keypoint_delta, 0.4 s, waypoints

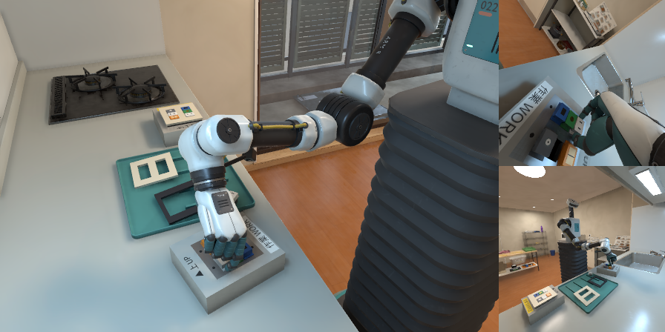R -51 551 484, -18 97 -14, 56 -2 -83, 17, tips 14 25 124, 15 68 125, 7 45 63, -10 42 57, -22 41 51. Base. Camera 616, 0 57 82, 100 0 0

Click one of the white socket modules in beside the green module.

R500497500495500508507500492t502492501i499505500m499499510r500497506l501498507
